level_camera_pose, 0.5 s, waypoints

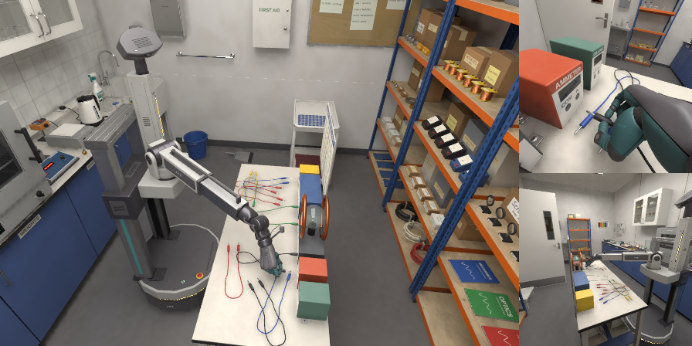R 99 1123 807, 47 88 -6, -12 0 -99, 0, tips 19 36 104, 19 58 103, 7 33 70, -8 29 64, -17 31 56. Base. Camera 1152, 0 59 81, 100 -1 0
R525781452547588494488500401000t500500500i500500500m500500500r500500500l500500500 B500500500

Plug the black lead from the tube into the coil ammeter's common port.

R528780452545589497493500400000t500506497i500495498m500500501r500500499l500500501
